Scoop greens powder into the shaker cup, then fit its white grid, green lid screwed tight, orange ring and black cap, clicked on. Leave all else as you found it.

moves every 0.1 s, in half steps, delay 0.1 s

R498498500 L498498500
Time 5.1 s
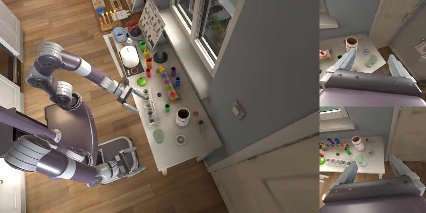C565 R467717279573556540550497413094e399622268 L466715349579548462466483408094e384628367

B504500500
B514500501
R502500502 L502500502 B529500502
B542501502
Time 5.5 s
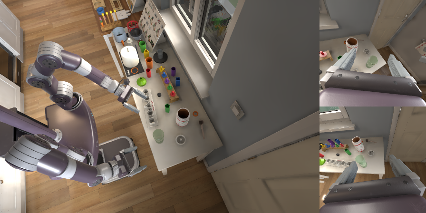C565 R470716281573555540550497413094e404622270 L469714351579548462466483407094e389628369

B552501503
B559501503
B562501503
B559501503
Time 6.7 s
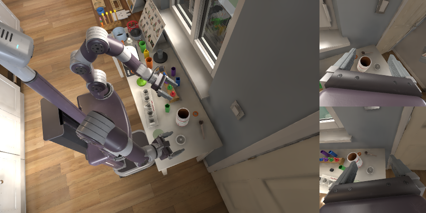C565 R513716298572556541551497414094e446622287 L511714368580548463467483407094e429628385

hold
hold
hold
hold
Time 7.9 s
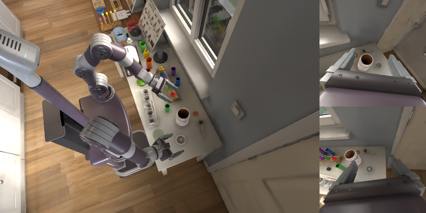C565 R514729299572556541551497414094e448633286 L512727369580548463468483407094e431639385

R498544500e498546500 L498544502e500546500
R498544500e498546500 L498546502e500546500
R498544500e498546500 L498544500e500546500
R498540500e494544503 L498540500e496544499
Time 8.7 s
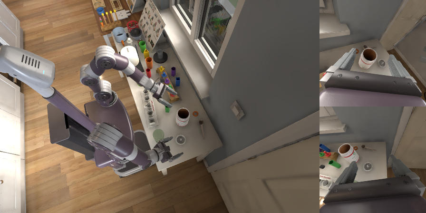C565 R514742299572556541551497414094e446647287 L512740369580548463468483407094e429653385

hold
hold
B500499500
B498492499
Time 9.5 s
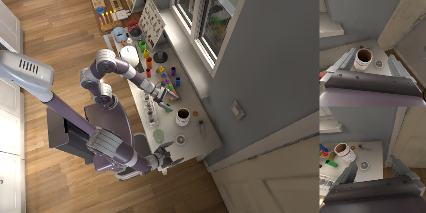C565 R515742285573556540550497413094e447647273 L514740355579548462466482408094e432653371

B484441491
B484441491
R497498505 B486445491
B488455492
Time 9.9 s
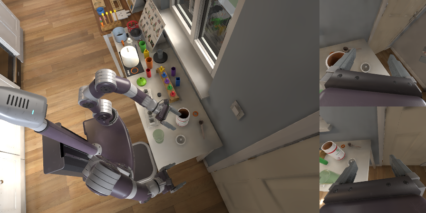C565 R516742256574556538548497412094e448647247 L517740326578548460464483408094e435653346

B491466494
B495480497
hold
hold
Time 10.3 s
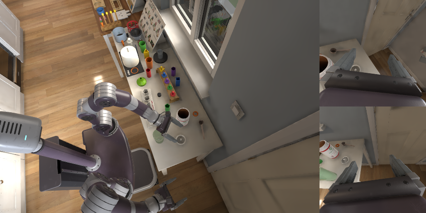C565 R516742244574556538547497412094e447647237 L517740314578548459463483409094e436653336

hold
hold
hold
hold
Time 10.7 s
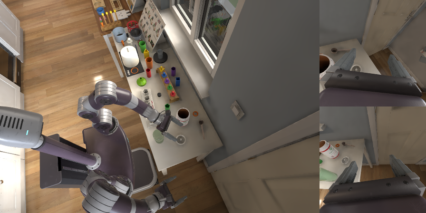C565 R517742245574556537547497412094e448647237 L518740315577548459463483409094e436654336

hold
hold
R501504510490484501460 L501500504483488507500
R504508516480468501460 L503500506466474513500
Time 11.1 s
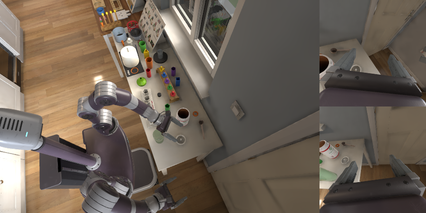C565 R517743246572557539550495414092e449647236 L518740316578548460466478409094e437654336

R507514523470450502460 L505500509446460518500
R510518527464436501489 L506500511432452522500
R510520529457428498500 L506502513425448523500
R510520527455428496500 L506502515423446523500
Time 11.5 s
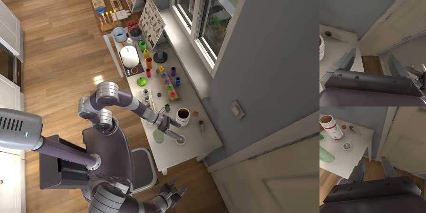C565 R519746251553569549581476446050e455647235 L519741318583543465501436423094e439655335

R508520525453428495500 L506500515422446519500
R509520523452426493500 L504500516420446518500
R509518521454426490500 L504502516419448516500
R511518519452424489500 L504502516419450514500
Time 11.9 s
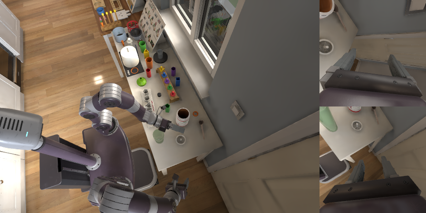C565 R522751256531584545593463505050e462648237 L521741321590537476532408478094e442656334

R511518519453426484500 L504502516419450510500
R513518518453424483500 L504502516418450506500
R515518518453424483500 L504502516416452504500
R517518518453424483500 L504500516415452500500
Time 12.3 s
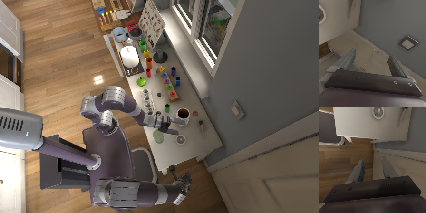C565 R525755260522594528568465564050e467649243 L522742324594532489533417546094e445658332

R519518518457424480500 L505500518417454498500
R521516519456420478500 L505500518414454494500
R523516521460420475500 L504502516416456490500
R525516523464418475500 L502502516415456486500
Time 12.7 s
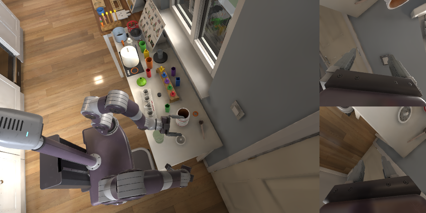C565 R530759265526596511516484597050e471650249 L523742327597525503507461592094e448662328

R526516527470418472500 L503502518415458484500
R527516531473418469500 L503500518418458479500
R527516531475422469500 L500500516422462477500
R526514529478426471500 L500500514426464474500
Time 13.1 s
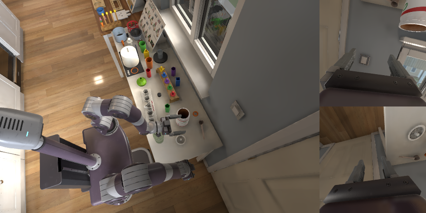C565 R536763271540591511458508591050e474654253 L524743331596518520477520595094e451666324

R524512529476432471500 L502500514432468473500
R522512527476438471500 L502500512437470473500
R520514527473438469500 L498502512437470471500
R524516529469432466500 L498502514432468463500
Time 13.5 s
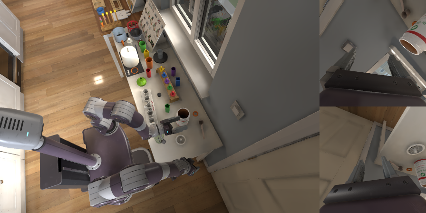C565 R541766278552584517426534558050e468665253 L525743334593512534466567567094e453670319

R529516532466428462500 L500502516427466458500
R529518536466426462500 L502504516427466454500
R528518538468424462500e514542500 L500504516428466450500
R528518542472422462500e539526504 L498506516432468445500e508520487
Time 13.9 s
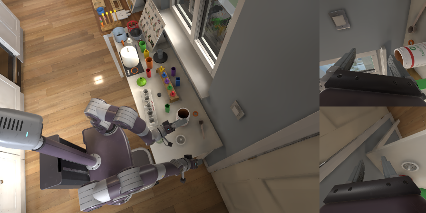C565 R547770286561574529422563504050e465678252 L525744337585506552484597516094e455676315

R530516542474422461500e557518506 L496506517433468441500e519530479
R531516544478424459500 L496506515435468439500
R528516542482426456500 L496506513438468436500
R526518543484428456500 L495508511440470434500
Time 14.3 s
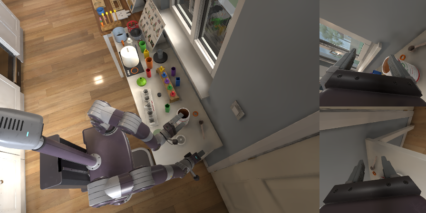C565 R553774295559562551456578456050e476684253 L525746340572500569529591471094e458683311

R524514543485428454500 L494508511442470432500
R524514541489430451500 L494508513446470431500
R522514541491430451500 L494508511449470428500
R522516537491432449500 L493508509453470428500
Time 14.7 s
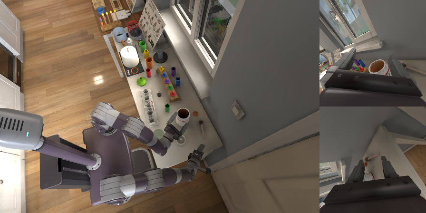C565 R558777305546550574511579440050e487696252 L524748343554499584574548453094e461690308

R522516537490432447500 L494516511456470430500
R519514536490434445500 L496538513466472446500
R519514534490434443500 L498560516477478465500
R519516532488434441500 L500566514488488484500
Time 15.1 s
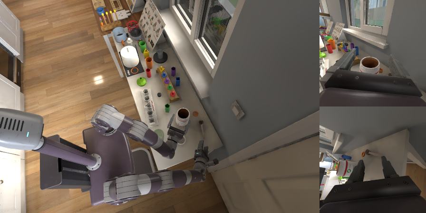C565 R562781313523542588567558454050e497711252 L524756345536503593593502464094e466699307

R520518529487436439500 L501558510
R518518530485438438500 L499532506
R514518526485444439500
R511514523487454449500e531534518 L496498501e502500502
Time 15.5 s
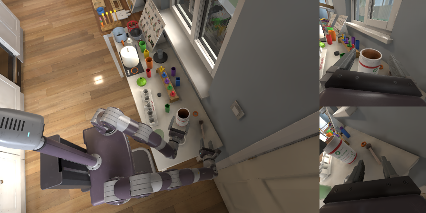C565 R565786319502546589598517489050e505725255 L525764346535504594594500465094e468705307

R508508515491468463500
R505502507495484480500
hold
R498498500500500498500
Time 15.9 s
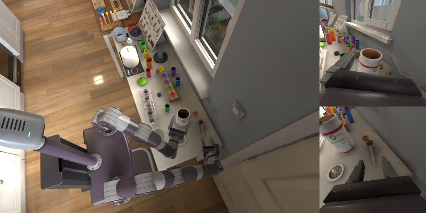C565 R567787321496550587600500504050e508727257 L525764346535504594594500465094e468705307

hold
hold
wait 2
R494496503 L496498503
hold
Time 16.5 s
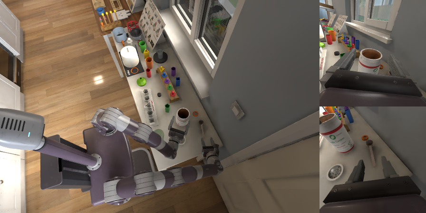C565 R567787321497550587600500504050e508727257 L524764346535504594594500465094e468705307

hold
hold
R497510510500500500478 L502508516
R495526523 L509518531
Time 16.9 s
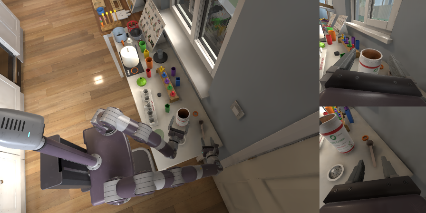C565 R566788322497550587600500504036e508728257 L525764347535504594594500465094e468706308

R495544537 L512522545
R496552541498500500500 L515520548
R494546527 L512514545
R496532513500500500500 L509506537
